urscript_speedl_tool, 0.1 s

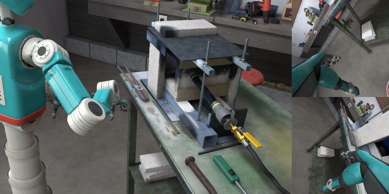R -80 630 998, 0 100 0, 44 0 90, 63, tips 10 -8 81, 14 69 82, 3 70 83, -8 70 80, -19 69 68. L -321 688 1081, 0 100 0, -44 0 -90, 63, tips 10 8 81, 14 -69 82, 3 -70 83, -8 -70 80, -19 -69 68. Camera 1516, 2 48 88, 100 -5 0

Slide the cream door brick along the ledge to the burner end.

speedl(in_tool([0.000, 0.000, 0.087, 0.00, 0.00, 0.00]), a=5) # right
rq_move(0) # right
set_thumb([0.000, 0.000, 0.000]) # right
set_index([0.000, 0.000, 0.000]) # right
set_middle([0.000, 0.000, 0.000]) # right
set_ring([0.000, 0.000, 0.000]) # right
set_little([0.000, 0.000, 0.000]) # right
speedl(in_tool([0.002, -0.002, 0.086, 0.00, 0.00, 0.00]), a=5) # left
rq_move(0) # left
set_thumb([0.000, 0.000, 0.000]) # left
set_index([0.000, 0.000, 0.000]) # left
set_middle([0.000, 0.000, 0.000]) # left
set_ring([0.000, 0.000, 0.000]) # left
set_little([0.000, 0.000, 0.000]) # left
